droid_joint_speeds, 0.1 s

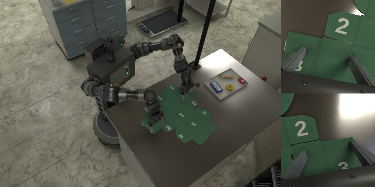R joints 129 9 -127 83 -61 28 -15, 628 -139 17, 25 -1 -97, -4 -100 0, 100. L joints 125 21 -120 82 -70 23 -32, 637 222 17, 25 -1 -97, -4 -100 0, 100. Torso joints 616. Base. Camera 1059 -792 1423, -40 45 -80, 75 66 -1

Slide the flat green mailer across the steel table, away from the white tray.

[-0.10, 0.06, -0.04, -0.34, -0.09, 0.09, -0.43, 0.09, -0.04, -0.22, 0.02, -0.19, -0.04, 0.05, 0.14, 0.09, -0.004, 0.000, 0.000, 0.00]
